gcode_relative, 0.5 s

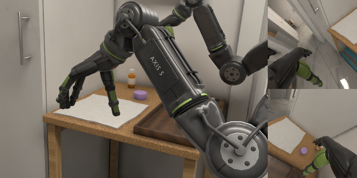R 546 -234 211, 0 0 -100, 100 0 0, 96, tips 15 -12 123, 21 106 124, 4 106 125, -13 107 122, -28 104 102. L 530 284 154, 0 0 -100, -100 0 0, 96, tips 15 12 123, 21 -106 124, 4 -106 125, -13 -107 122, -28 -104 102. Base. Camera 205 836 389, 36 -89 -29, -92 -39 5

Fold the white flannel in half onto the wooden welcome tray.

T1 G91 G1 X0.0 Y0.2 Z0.1 A-0.2 B0.0 C0.0 S96.0
T2 G91 G1 X0.0 Y0.2 Z-0.1 A-0.2 B0.0 C0.0 S96.0
M100 (base) 12.8 66.6 -1.3
